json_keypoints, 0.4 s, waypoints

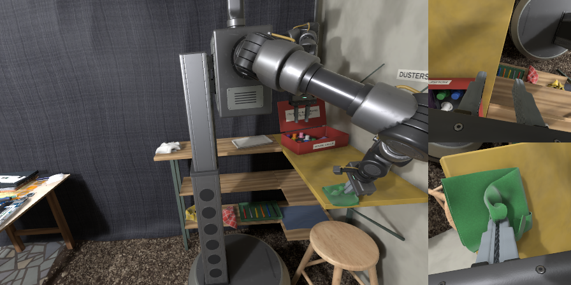R 420 -191 41, 2 55 -83, 3 83 55, 3. L 349 98 246, 0 0 -100, -100 3 0, 36. Base. Camera -72 -891 548, 0 93 -36, 100 -4 -8
{"right": {"points": [417.8, -257.0, 141.4, 419.3, -200.1, 35.1, 420.0, -181.2, 47.7]}, "left": {"points": [348.8, 98.0, 366.4, 321.2, 98.8, 246.3, 377.3, 96.9, 246.5]}, "base": [0.0, 0.0, 0.000]}

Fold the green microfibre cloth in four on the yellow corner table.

{"right": {"points": [416.4, -290.6, 110.7, 419.1, -210.9, 20.5, 419.6, -195.9, 36.4]}, "left": {"points": [348.9, 98.2, 366.3, 321.2, 99.1, 246.2, 377.4, 97.2, 246.4]}, "base": [-0.1, 0.0, 0.000]}
